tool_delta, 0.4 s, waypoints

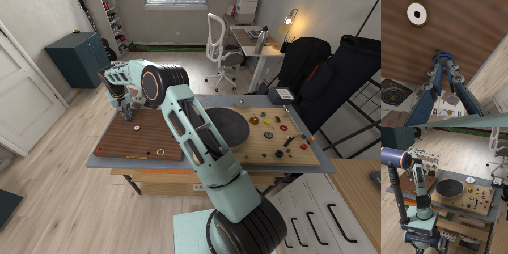R -357 558 595, -14 97 22, -84 0 -55, 12. Base. Camera 640, 0 74 67, 100 0 0

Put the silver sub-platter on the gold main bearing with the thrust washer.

R495484463500500502515
